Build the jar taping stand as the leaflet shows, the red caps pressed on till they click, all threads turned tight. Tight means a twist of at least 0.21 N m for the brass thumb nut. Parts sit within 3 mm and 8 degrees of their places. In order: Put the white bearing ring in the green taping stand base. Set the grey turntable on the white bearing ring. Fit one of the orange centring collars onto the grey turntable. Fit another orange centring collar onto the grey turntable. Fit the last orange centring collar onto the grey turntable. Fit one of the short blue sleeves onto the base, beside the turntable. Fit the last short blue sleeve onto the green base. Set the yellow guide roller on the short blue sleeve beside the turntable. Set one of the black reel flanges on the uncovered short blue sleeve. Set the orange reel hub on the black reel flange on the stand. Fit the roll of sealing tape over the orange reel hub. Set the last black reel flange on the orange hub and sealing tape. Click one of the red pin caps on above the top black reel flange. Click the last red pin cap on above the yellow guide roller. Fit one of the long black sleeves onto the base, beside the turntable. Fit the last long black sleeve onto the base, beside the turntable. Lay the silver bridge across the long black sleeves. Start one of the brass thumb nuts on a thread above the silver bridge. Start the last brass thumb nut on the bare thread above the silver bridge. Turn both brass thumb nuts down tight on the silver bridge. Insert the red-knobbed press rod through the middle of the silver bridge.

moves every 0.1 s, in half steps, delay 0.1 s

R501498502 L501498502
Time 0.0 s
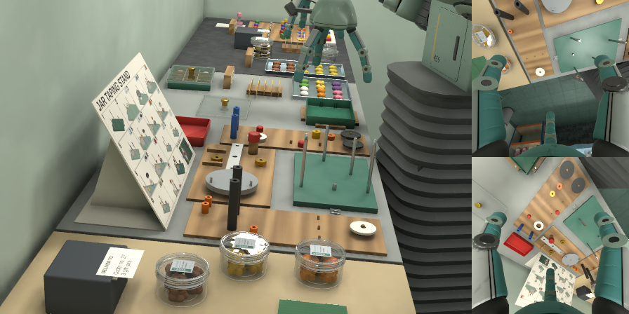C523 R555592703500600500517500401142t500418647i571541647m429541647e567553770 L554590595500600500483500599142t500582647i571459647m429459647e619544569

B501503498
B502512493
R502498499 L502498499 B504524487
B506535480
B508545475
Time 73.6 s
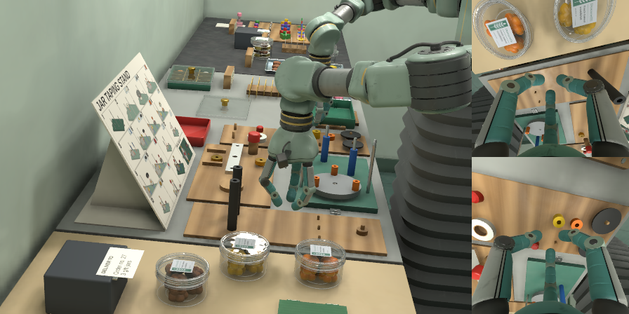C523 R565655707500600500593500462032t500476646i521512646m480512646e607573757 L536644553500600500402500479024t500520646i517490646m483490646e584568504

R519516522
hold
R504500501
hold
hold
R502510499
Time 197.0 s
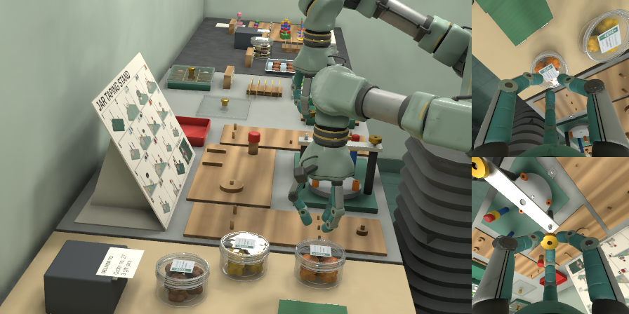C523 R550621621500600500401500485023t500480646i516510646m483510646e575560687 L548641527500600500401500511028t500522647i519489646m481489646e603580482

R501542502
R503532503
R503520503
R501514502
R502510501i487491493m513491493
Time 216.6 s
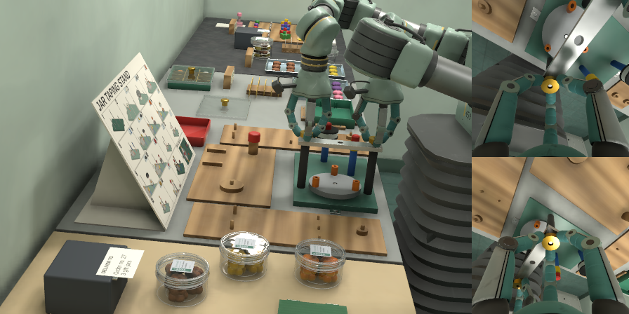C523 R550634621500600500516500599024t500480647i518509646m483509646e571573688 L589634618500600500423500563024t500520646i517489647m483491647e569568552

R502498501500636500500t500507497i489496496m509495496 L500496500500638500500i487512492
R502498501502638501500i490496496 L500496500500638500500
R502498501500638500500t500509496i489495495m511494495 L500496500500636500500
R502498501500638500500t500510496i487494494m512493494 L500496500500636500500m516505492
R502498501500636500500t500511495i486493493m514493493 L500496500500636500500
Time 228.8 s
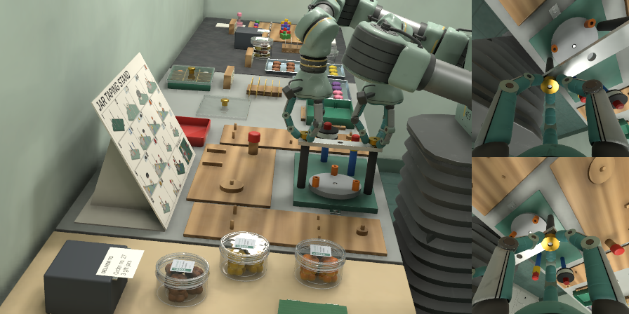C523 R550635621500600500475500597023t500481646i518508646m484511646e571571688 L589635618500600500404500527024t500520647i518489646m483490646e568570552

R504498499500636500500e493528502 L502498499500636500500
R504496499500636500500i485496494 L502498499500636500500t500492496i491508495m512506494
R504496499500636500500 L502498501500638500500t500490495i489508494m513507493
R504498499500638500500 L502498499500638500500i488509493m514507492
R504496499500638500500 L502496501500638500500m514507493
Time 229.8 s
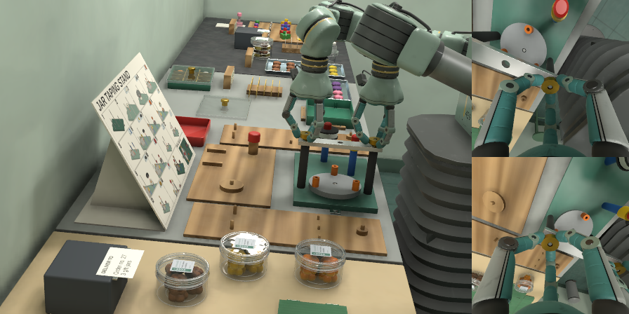C523 R550635622499600500597501474023t500481646i517508646m483510646e569582689 L589635618500600500571500571024t500520646i517490646m483490646e571561552

R503498497500636500500 L502496501499638502500i489508494m515507493
R503498497500636500500 L502496501499636502500
R502496499500638500500e494542492 L500496500500636500500
R502498499500630500500 L500496500500630500500
R501498498500590500500 L500496500500592500500
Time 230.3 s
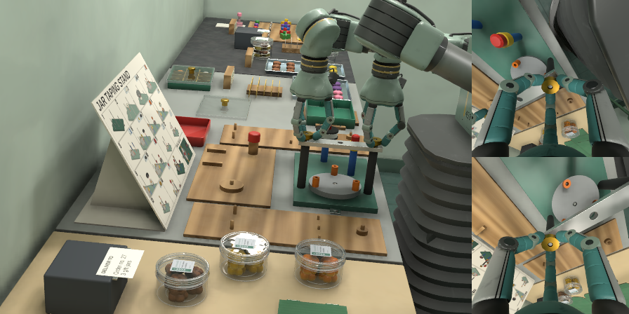C523 R550635622500600500526500404023t500481646i517509646m483511646e568589688 L589635618500600500597500475024t500520646i517490646m483491646e573558553

R501498498500546500500t500508496i489497495m510494495 Lt500492497i491506496m511505495
R501496498500512500500t500503499i496499499m503498499 L502496501500512500500t500497499i497502499m503502499
R501496498500492500500t500499500i501500500m499500500 L502496501502490501500t500501500i500499500m499500500
R502498499500450500500t500498500i502501500m498501500 L502498501502450501500t500502500i501499500m498499500
R502498499500408500500t500497500i502502500m497502500 L502498501502408501500t500503500i503498500m497498500
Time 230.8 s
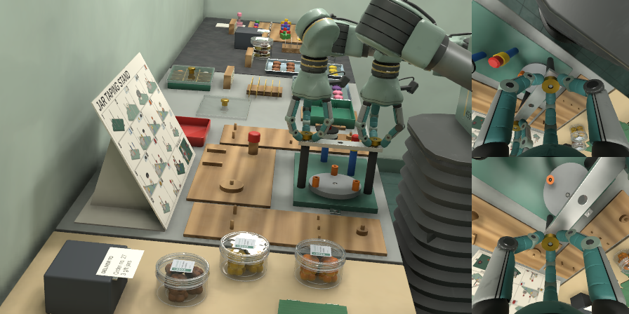C523 R550635621500600500501500400026t500479647i519509647m482511647e567592687 L589635618500600500587500451027t500522647i519490646m482490647e573557553

R502498499499378502500t500496500i503502500m496502500 L502498499500380500500i503498500
R502498499499368502500i503502500m497502500 L502498499500368500500i502499500m498499500
R502498501500366500500 L502498499500366500500
R502498501500366500500i503501500 L502498499500364500500t500501500i500499500m498499500
R502498501500366500500 L502498499500366500500i501499500
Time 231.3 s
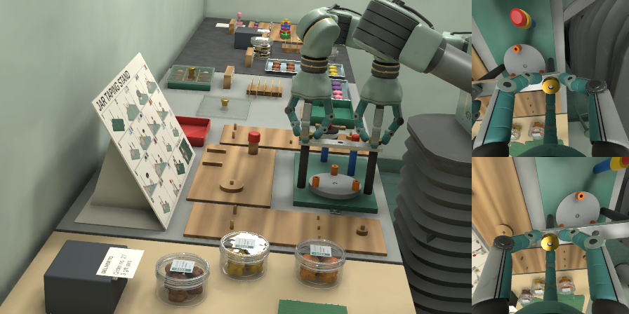C523 R550635621500600500580500440034t500475647i521512646m478513646e568586688 L589635618500600500592500539032t500524647i521488646m479488647e572559552

R502498499500364500500m501500500 L502498499500364500500
R502496499500364500500 L502498499500366500500t500501500
R502496499500364500500i500501500m500499500e504480499 L502498499500364500500
R502496499499366502500 L502498499500366500500
R502498501499366502500t500499500 L502498501500364500500
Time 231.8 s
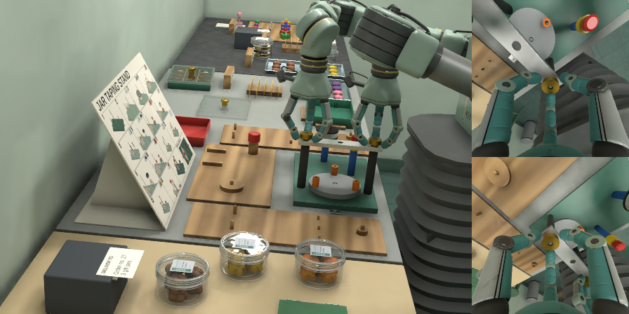C523 R550635621500600500592500538035t500475647i523512646m478513647e569579688 L589635618500600500513500599035t500526647i522487646m478488647e571562552

R502498501500366500500 L502498499500366500500e490526497
R502498501500366500500m500501500 L502498499499366502500
R502498499500364500500 L502498499499366502500
R502498499500364500500 L502498499500364500500
R504498499500364500500 L504498501502364501500
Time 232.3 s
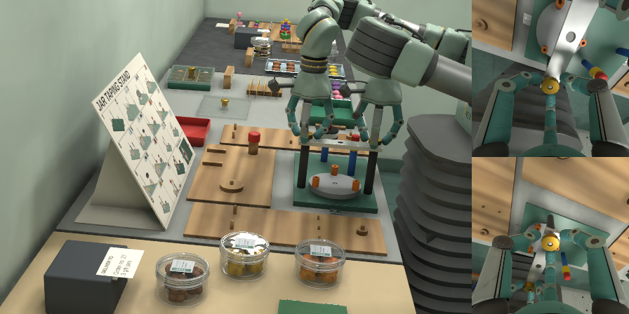C523 R550635621500600500515500599035t500474647i523513646m478513646e571574688 L589635618500600500422500563035t500526647i522487646m478488647e569567552

R502498499500366500500 L502498499500364500500
R502498499500366500500 L502498501500366500500
R502496499500374500500 L502498501500374500500
R502496501500410500500 L502498499500410500500
hold
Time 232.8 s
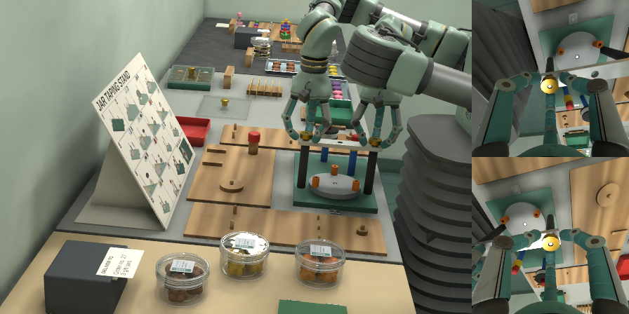C523 R550635621500600500425500566036t500473647i523513646m478513646e572569687 L589635618500600500405500468035t500526647i522487646m478488647e568572552

R503498503500486500500
R502498501
L502498501
Rt500505500i497499501m503498501 Lt500495500i497502501m504502500
R502498499500502500500i496498500m503498500 L502498499500502500500t500494500i496502501m505502500
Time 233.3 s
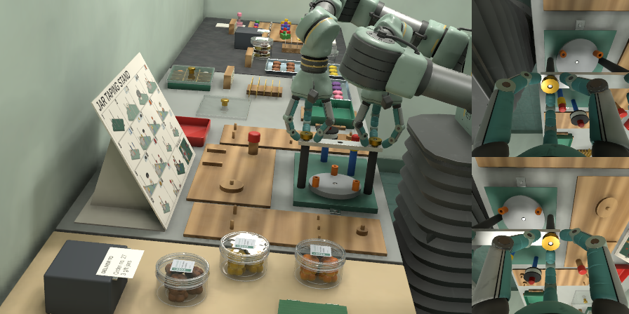C523 R550635622500600500418500557036t500474647i523513646m478513646e572568688 L589635618500600500410500457035t500526647i522487646m478488647e567573552

R502498499500504500500t500505500i496498500m504497500 L502498499500504500500t500494500i496502500m505502500
Rt500505500i495497500m505497500 Lt500494500i494503500m505503500
Rt500503500i499500500 L502498501499508502500t500499499i499501499m505503499
Rt500502499i498499499m501499499 L502498501499534502500t500491496i488507494m511506494
Rt500510495i487492493m512493493 L502500501500564500500t500482491i477514486m521512487
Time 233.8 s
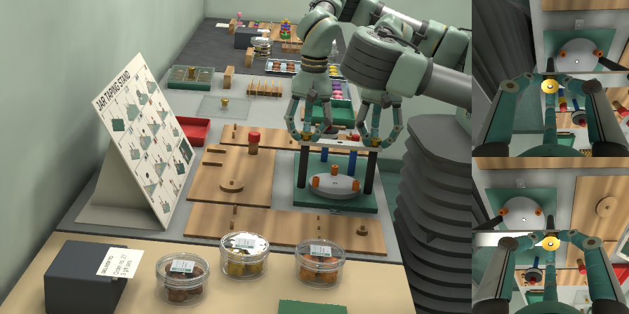C523 R550635621500600500419500558027t500479647i520512647m482511648e572568688 L589635618500600500408500461026t500521647i519488648m482490647e567573552

Rt500518491i477486487m521487487 L502498501500586500500t500481490i477514486m522512486
Ri480488489m520488488 L502496499500594500500t500483491i480513488m520511488
Ri481490489 L502496501500596500500
R502496501500506500500i482490490 L502496499500596500500t500484492m519512488
R502496501500534500500 L502496499500596500500i481514488
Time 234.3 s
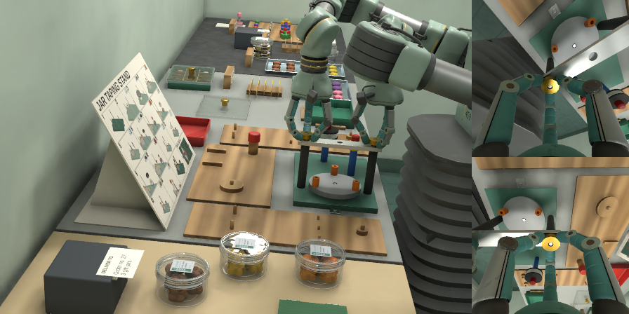C523 R550635621500600500419500558023t500481646i517510646m483510646e572569688 L589635618500600500403500525023t500519646i517489646m484490646e568569552

R502496501500564500500 L502496499500596500500
R502496501500586500500e494520500 L502496501500596500500
R502496501500594500500 L502496501500596500500
R502496501500596500500i480493490m518487489 L500496500500596500500
R502496501502596501500 L500496500500596500500t500483491i480515487m521513487
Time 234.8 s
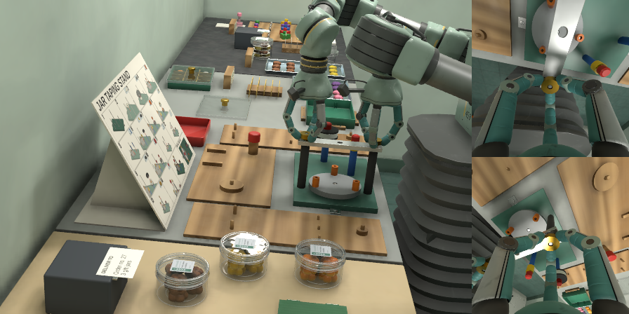C523 R550635621500600500459501591023t500481646i518508646m484511646e571571688 L589635618500600500445500584023t500519646i517489646m484490646e569566552

R502496501502596501500 L502496501500596500500t500484492i481515488m520512488
R502496501500596500500t500517492i478492489m519485488 L502496501502596501500t500481490i479516486m523513485
R502496501500596500500t500519490i476491486m521483485 L502496501502596501500t500479489i477518484m526514483
R502496501500596500500t500516492i479494490m517485489 L502496501500596500500t500484492i482515489m520511488
R502496501500596500500t500518491i477492488m520484487 L502496501500596500500t500482491i480517487m523513486
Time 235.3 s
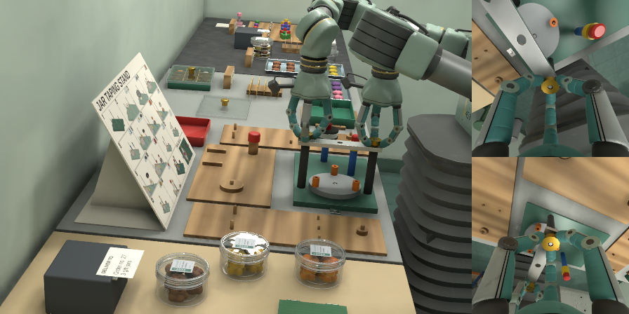C523 R550635621500600500530500595022t500481646i518508646m484510646e571574688 L589635618500600500515500599023t500519646i516489646m483491646e571563552

R504496499500596500500t500520489i474492485m522482484 L502496501500598500500t500479489i477518484m526514483
R504496499500596500500t500522488i471491483m524480482 L502496501500598500500t500477487i475520481m529514480
R504496499502592501500i470493483m523478481 L502496499499594502500i476520482m530513480
R504496501502574501500i470494483m522477481 L504496499499576502500i478518483m532511480
R504496499500554500500i469496483m522476481 L505496497500554500500i479518484
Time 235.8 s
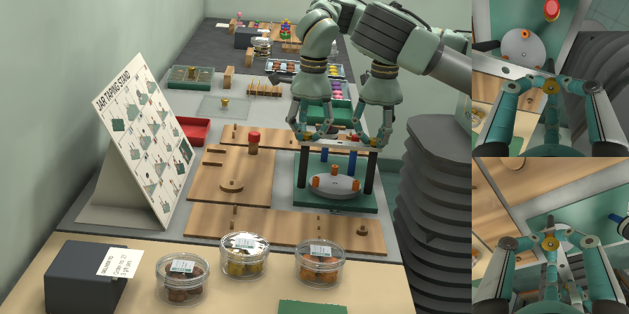C523 R550635621500600500585500552022t500482646i519505645m486513646e570577689 L588635618500600500577500564022t500519646i514490645m480494646e572561553

R504496499500540500500 L503496497500540500500m534509480
R504496499500536500500i468499483m520473481 L504496495500534500500
R502498499500492500500 L502498499500492500500i481521485m535506480
Ri468501483m519471481 Li480523484m535505480
Lt499478488i480524483
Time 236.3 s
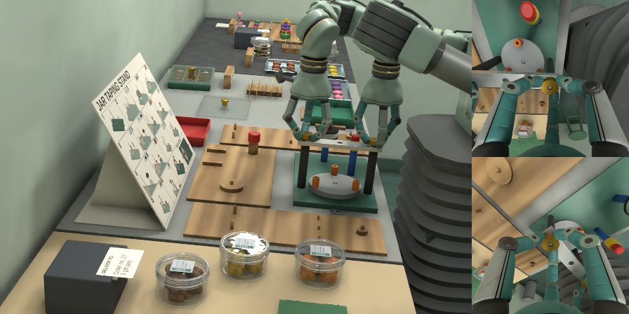C523 R550635621500600499593500536022t500482646i519504645m486513646e570578689 L589635618500600500587500549021t500518646i515488646m481496646e572560553

Ri468501484m519471481
hold
Rt501522488i468502483 L499498502502510501500
Rt501522488m519470480 L499498502502538501500t499478488i478524482m534505480
L499498502500566500500
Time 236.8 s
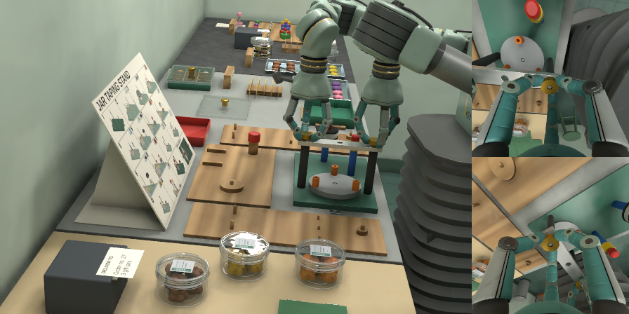C523 R549635622500600499592500540022t500482646i518505645m485513646e570578689 L589635618500600500587500550021t500518646i516489646m482495646e572560553

Rt501521488i468503484 L499498502500584500500t499478488m535503479
L499498502500582500500t499479488i480526481
Rt501522488i468504484m518469480 L499498502500564500500t499479488i482529481m536498480
R502498499500500500500 L502498501500474500500t499479489i482530481m537497480
Lt499479489i483531481m537496480
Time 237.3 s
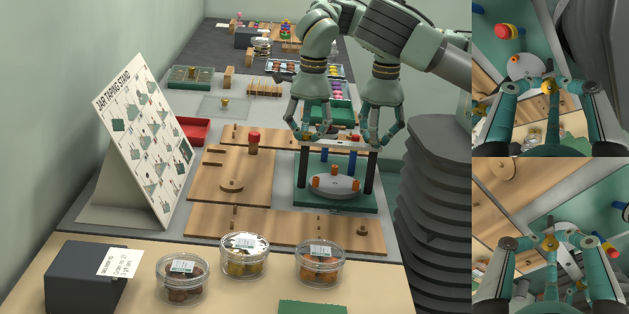C523 R549635622500600499591500541022t500482646i518506645m485512646e570578689 L589635618500600500600500501021t500517645i513486646m481498645e572559553

R502498499 Lt499479489
L501498502t499479489
Lt499479489m535499480
R502498501500500500500 L502498501t499479489
Lt499479489m535499480
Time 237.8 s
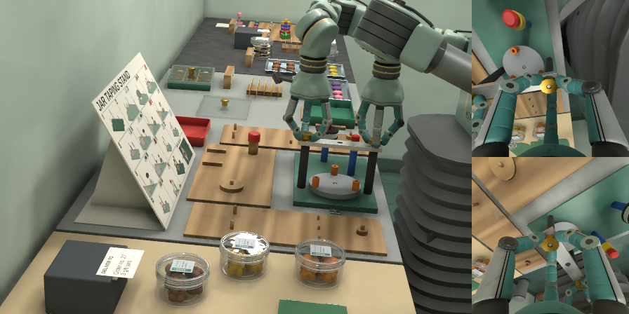C523 R549635622500600499591500541022t500482646i517506645m484512646e570578689 L589635618500600500597500523021t500517646i518489646m484494646e572559552

Lt499480489
Lt499480488
R502498501500500500500 L502498501500500500500t499480488
Lt499480489
Lt499480489
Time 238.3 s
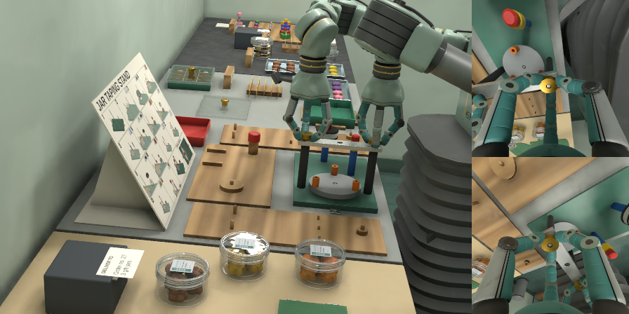C523 R549635622500600499590500543022t500482646i516507645m483512646e570578689 L589635617500600500597500524021t500517645i519489646m485493646e572559552

L502498501t499480489m533500480
Rt501515492i478498489m519478485 Lt499485492i483521487m525504486
R502498499500508500500t500505498i494500498m505493497 L501498502500504500500t500496498i495507497m507501497
R503498497499510502500t500499500i501501500m499500500 L501498504500506500500t500501500i501500500m499499500
Rt500498500i501503500m498501500 L501498504500506500500t500502500i502499500m498498500
R502494499t500497500i501504500m496500500 L501494504t500503500i503499500m499497500
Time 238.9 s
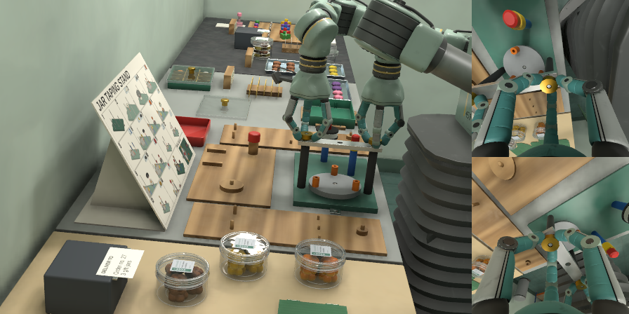C523 R549635622500600499592500540025t500480646i519506646m483514646e570578689 L589635618500600500597500522025t500519646i519488646m482493646e572559552

R502480501502502501500t500496500i502504500m495500500 L499478502t500504500i504498500m498496500
R498460506t500494500i504505500m493501500 L498458493t500507500i504498500m495494500
R490438522m496501500 L489436470m495494500
R480430544i503503501 L480428443t500506500i502499500
R465448573t500498501m499500501 L465436414t500512501i509495500m490494500
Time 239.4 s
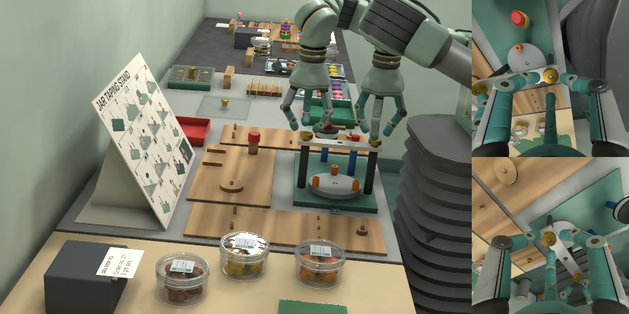C523 R548628624500600500592500539038t500474646i523513646m477515646e571574689 L588627616500600500598500521039t500526646i524486647m476486646e574556550

R454478593 L457454393t500519501i516491500m485491500
R446512606 L450472381t500524500i521488500m479488500
R444536607m500499500 L448482378t500526500i523487500m477487500
R448552606 L447492376i517490500m483490500
R451558603 L449498376
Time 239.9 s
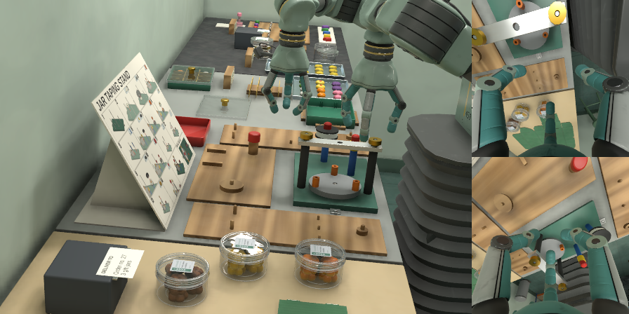C523 R537628645500600500592500539040t500472647i524514647m476514647e577572702 L577619592500600501598500521096t500557647i548472647m452472647e582552525

R452562599 L449502376
R453566595500502500500 L448506378
R455566589 L451510383
R461564581 L455510392
R471550562 L464508413
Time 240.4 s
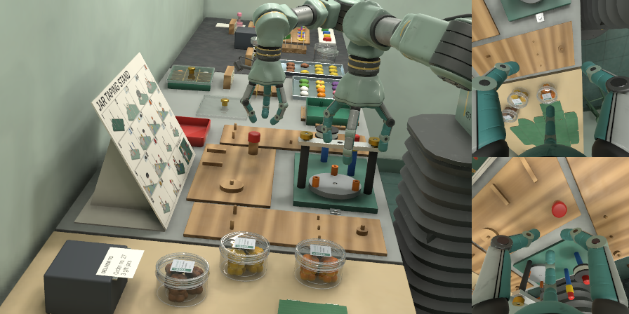C523 R526642666501600499592500538040t500472647i524514647m476514647e580580712 L565621565500600501598500521109t500563647i554469647m446469647e593557502

R480536544 L475506439
R489518524 L488504468
L495500486
R501500502
hold
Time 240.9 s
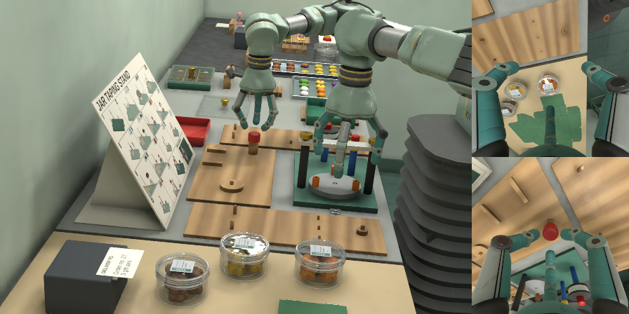C523 R522649674500600499592500538040t500472647i524514647m476514647e581585714 L560622554500600500598500521109t500563647i554469647m446469647e598560494

hold
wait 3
L503498503
hold
hold
hold
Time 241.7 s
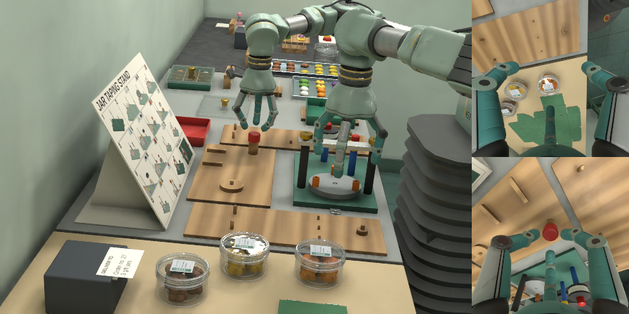C523 R523649674500600500592500538040t500472647i524514647m476514647e581585714 L561622555500600500598500521109t500563647i554469647m446469647e598560495

R502498499
R502510501
R504524501501500502500
R504534501
R504532501
R502524501500500500500
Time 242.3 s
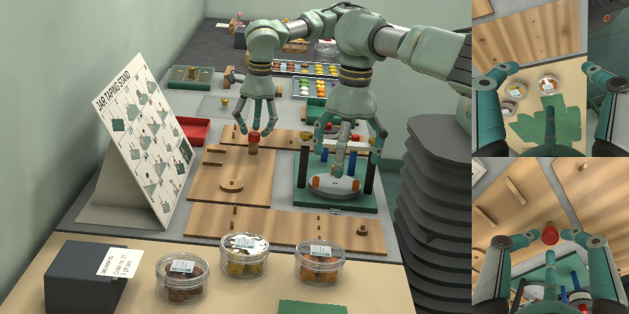C523 R523653674500600500592500538040t500472647i524514647m476514647e581587715 L561622555500600500598500521109t500563647i554469647m446469647e598560495

R502516501t500505500i496498500m504498500
R502508501500502500500t500506500m505497500
Rt500506500i495498500m505497500
R502498499500502500500t500506500i495498500m505497500
R502494499t500506500i496497500m505497500
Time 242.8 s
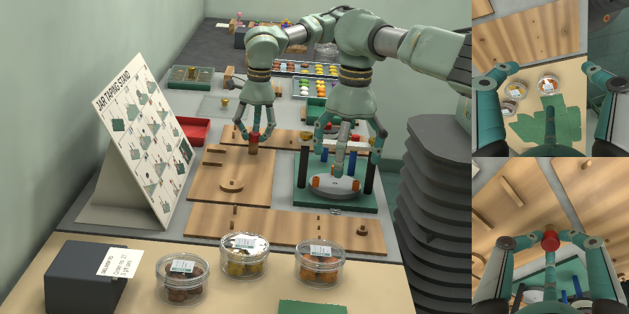C523 R523657674500600500593500538030t500478647i520512647m480512647e580590715 L561622555500600500598500521109t500563647i554469647m446469647e598560495

R504478499t500502499i499499499m502499499
R504456501t500505497i493496496m507496496
R504422501t500510495i488493494m513492493
R505398495t500512494i486492493m515491492
R524392473
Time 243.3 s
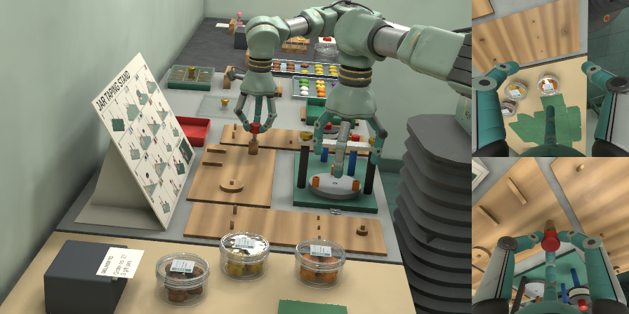C523 R523648674500600500593500537026t500480647i519511646m482511647e581586715 L560622555500600500598500521109t500563647i554469647m446469647e598560495

R547402449t500511495
R569424423500498500500
R581442410
R587456401
R590462400501498498500
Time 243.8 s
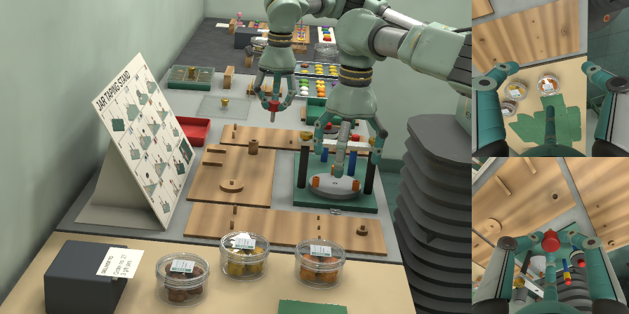C523 R534630660499600500593501538026t500480646i518511646m482511646e582574713 L561622555500600500598500521109t500563647i554469647m446469647e598560495

R590466398501498498500
R590470398
R590472398500498500500
R591474401
R588476404498498499500e471496432
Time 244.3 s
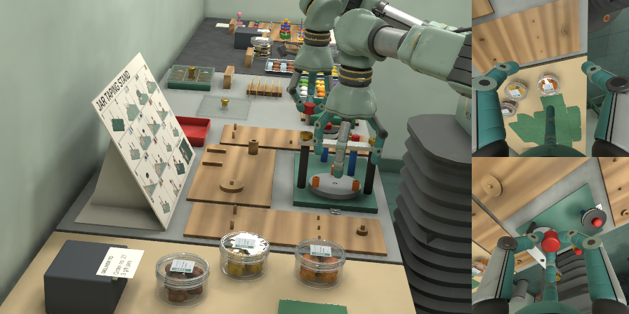C523 R554624638499600501592500539026t500480646i518511646m482511646e578570704 L561622555500600500598500521109t500563647i554469647m446469647e598560495

R582478411498498499500
R566484427
R550488447
R529492471499498498500
hold
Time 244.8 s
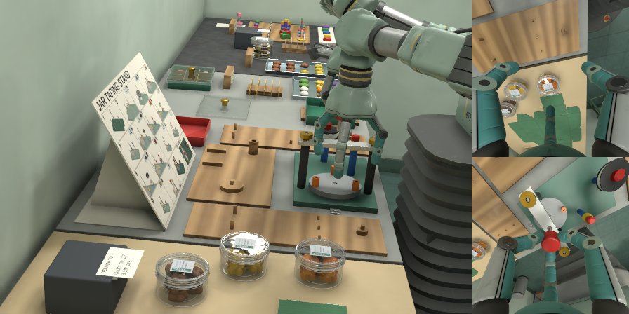C523 R569620620499600500592501540026t500480646i518511646m482511646e573568691 L561622554500600500598500521109t500563647i554469647m446469647e598560495

R504498499
hold
hold
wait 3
R501498504
hold
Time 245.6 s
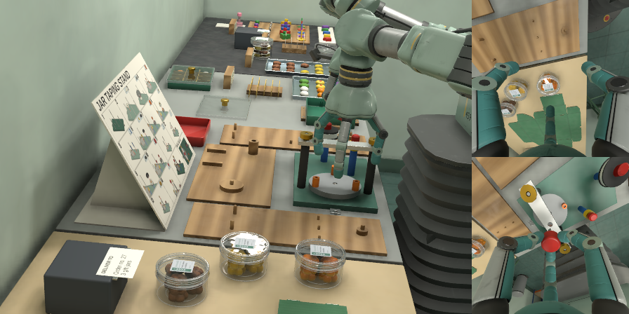C523 R569620619500600500591500541026t500480646i518511646m482511646e573568689 L561622554500600500598500521109t500563647i554469647m446469647e598560495

hold
hold
R502510501t500510496m513490493
R502522501
R502530501
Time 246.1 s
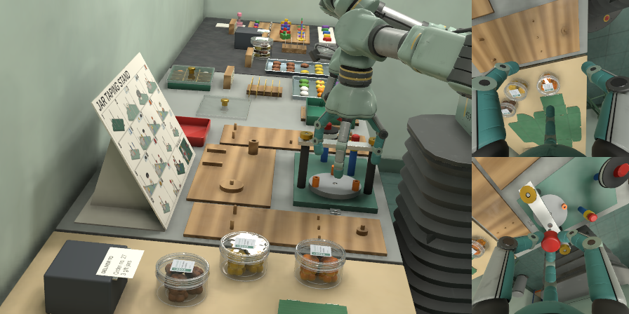C523 R569621620500600500591500541026t500480646i518511646m482511646e573568689 L561622554500600500598500521109t500563647i554469647m446469647e598560495

R502526501
R501520502499500502500
R501514502
R501510502
R502508501
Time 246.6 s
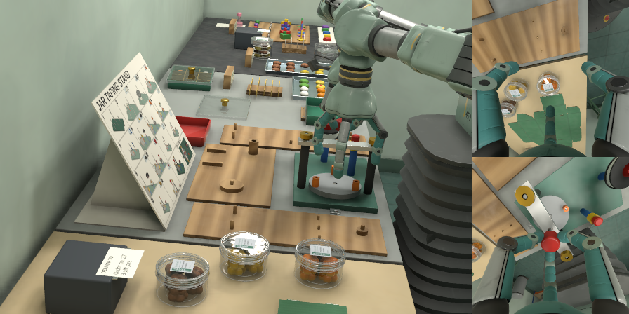C523 R569627620500600500591500541026t500480646i518511646m482510646e572572690 L561622554500600500598500521109t500563647i554469647m446469647e598560495

hold
hold
hold
R504510501
R502522501
R501530502
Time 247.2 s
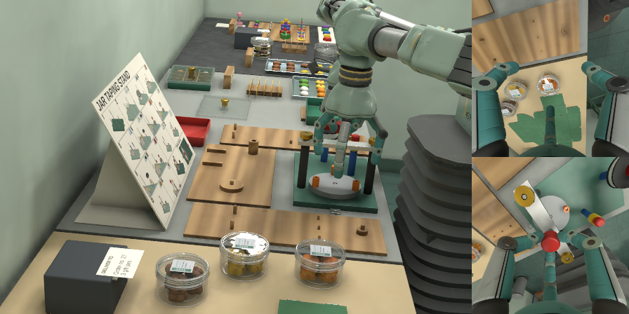C523 R569628620500600500591500541026t500480646i518511646m482510646e571573689 L561622554500600500598500521109t500563647i554469647m446469647e598560495

R501528502
R501522502
R502514501t500508497i490494496m511494495
R502506501500502500500t500503499i497498499m504498499
Rt500499500i501500500m499500500
